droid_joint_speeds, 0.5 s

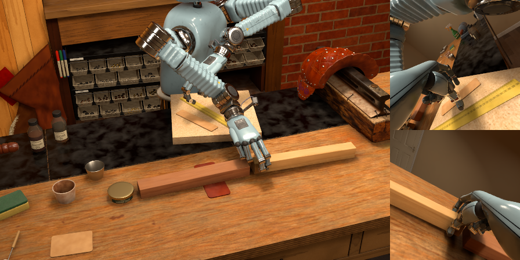R joints -38 127 17 117 26 -54 137, 533 -469 955, 28 0 -96, 68 -71 20, 34, tips 17 64 127, 26 116 127, 6 115 127, -10 65 57, -22 63 51. L joints 115 22 -79 119 79 -29 26, 213 -278 1018, 6 -6 -100, 30 95 -4, 50, tips 16 -56 128, 26 -122 127, 7 -122 127, -10 -63 72, -21 -61 63. Torso joints 339. Camera 1021 -1710 1927, -42 73 -54, 87 48 -3

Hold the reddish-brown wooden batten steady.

[-0.07, 0.03, 0.03, -0.01, -0.04, 0.00, 0.06, 0.82, 0.000, 0.000, 0.000, 0.000, 0.000, 0.000, 0.000, 0.000, 0.000, 0.000, 0.000, 0.000, 0.000, 0.000, 0.000, 0.00, 0.00, 0.00, 0.00, 0.00, 0.00, 0.00, 0.54, 0.000, 0.000, 0.000, 0.000, 0.000, 0.000, 0.000, 0.000, 0.000, 0.000, 0.000, 0.000, 0.000, 0.000, 0.000, 0.000]
